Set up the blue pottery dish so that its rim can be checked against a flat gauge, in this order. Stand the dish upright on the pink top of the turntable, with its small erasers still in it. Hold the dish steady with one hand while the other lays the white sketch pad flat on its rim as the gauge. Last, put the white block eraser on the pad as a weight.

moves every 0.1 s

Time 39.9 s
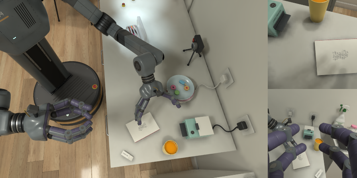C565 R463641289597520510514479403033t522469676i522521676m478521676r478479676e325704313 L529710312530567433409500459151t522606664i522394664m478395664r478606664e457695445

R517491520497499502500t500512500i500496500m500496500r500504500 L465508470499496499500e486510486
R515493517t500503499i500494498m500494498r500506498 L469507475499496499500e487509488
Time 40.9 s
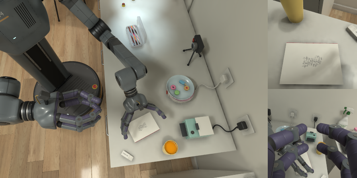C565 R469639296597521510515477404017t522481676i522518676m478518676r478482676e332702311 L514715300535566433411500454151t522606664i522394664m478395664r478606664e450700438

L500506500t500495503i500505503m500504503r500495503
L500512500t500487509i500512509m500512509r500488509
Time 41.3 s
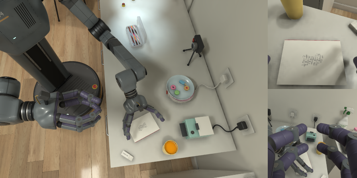C565 R469639296597521510515477404017t522481676i522518676m478518676r478482676e332702311 L514719300535566433411500454151t522595672i522403671m478403671r478597671e449700439

L500512500t500492504i500513505m500513505r500487505
L499508500t500492502i500512503m500513503r500488503
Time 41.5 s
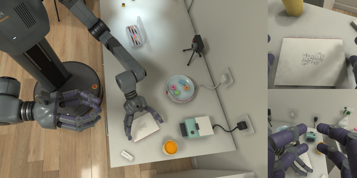C565 R469639296597521510515477404017t522481676i522518676m478518676r478482676e332702311 L514723300536565433412500453151t522588675i522413675m478413675r478587675e448701440

L500505500t500493501i500510501m500511501r500490501
L500503500t500495500i500513500m500513500r500487500
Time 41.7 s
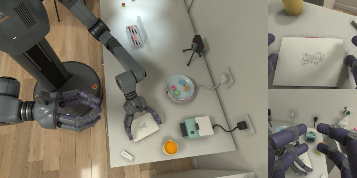C565 R469639296597521510515477404017t522481676i522518676m478518676r478482676e332702311 L514724300536565433412500453144t522584676i522420676m478419675r478582675e448701440

L500502500t500496500i500512500m500500501r500500501
Lt500493500i500505500m500500501r500501501
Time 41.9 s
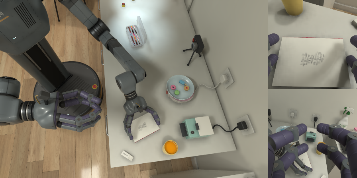C565 R469639296597521510515477404017t522481676i522518676m478518676r478482676e332702311 L514724300536565433412500453133t522581676i522428676m478418675r478583675e448701440

Lt500490500i500504500
Lt500490500
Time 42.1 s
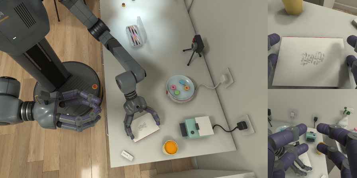C565 R469639296597521510515477404017t522481676i522518676m478518676r478482676e332702311 L514724300536565433412500453125t522573676i522430676m478417675r478583676e448701440

Lt500502500i500503500m500505501r500496501
Lt500503502i500507502m500510503r500490503
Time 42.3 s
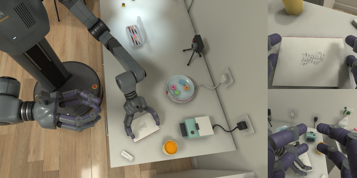C565 R469639296597521510515477404017t522481676i522518676m478518676r478482676e332702311 L514724300536565433412500453124t522574676i522431676m478418675r478583676e448701440

Lt500502502i500507502m500511503r500489503
Lt500497501i500508501m500512503r500488503
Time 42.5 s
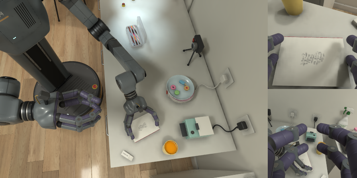C565 R469639296597521510515477404017t522481676i522518676m478518676r478482676e332702311 L514724300536565433412500453119t522575678i522436677m478419676r478582676e448701440

Lt500497500
L500500500m500511502r500489502e497501498
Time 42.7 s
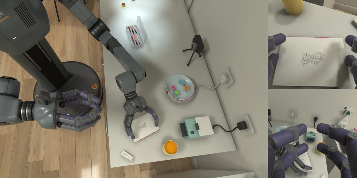C565 R469639296597521510515477404017t522481676i522518676m478518676r478482676e332702311 L514724300536565433412500453113t522572678i522440677m478419676r478582676e448701440

L500497500
L500493500m500511502r500489502
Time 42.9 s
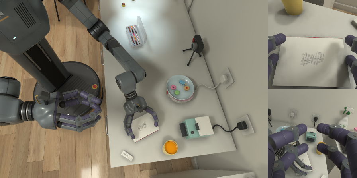C565 R469639296597521510515477404017t522481676i522518676m478518676r478482676e332702311 L514723300536565433412500453113t522572678i522440677m478419676r478582676e447701439

L501485500
L500480500
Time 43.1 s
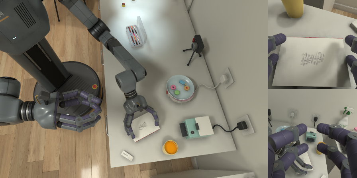C565 R469639296597521510515477404017t522481676i522518676m478518676r478482676e332702311 L514720300536565433412500453113t522572678i522440677m478419676r478582676e448701439

L500486500
L500495500
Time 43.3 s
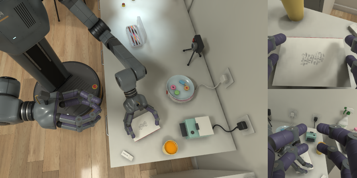C565 R469639296597521510515477404017t522481676i522518676m478518676r478482676e332702311 L514717300536565433412500453113t522572678i522440677m478419676r478582676e449700439

hold
hold
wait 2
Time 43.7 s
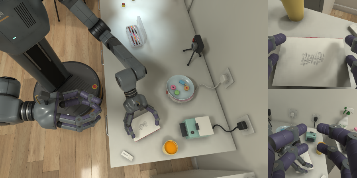C565 R469639296597521510515477404017t522481676i522518676m478518676r478482676e332702311 L514717300536565433412500453113t522572678i522440677m478419676r478582676e449700439

hold
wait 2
R503491506499500501500 L506493504501499501500
